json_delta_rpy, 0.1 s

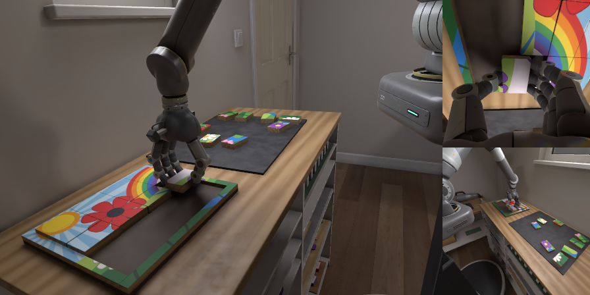R 622 -57 49, 3 -1 -100, 90 -44 3, 48, tips 0 -38 175, 30 34 178, 0 33 178, -30 33 178. Base. Camera 448 625 385, 10 -93 -36, -99 -7 -8

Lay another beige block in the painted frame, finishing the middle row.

{"arm": {"position": {"x": 0.3, "y": 0.6, "z": -0.8}, "grip": 0.22}}
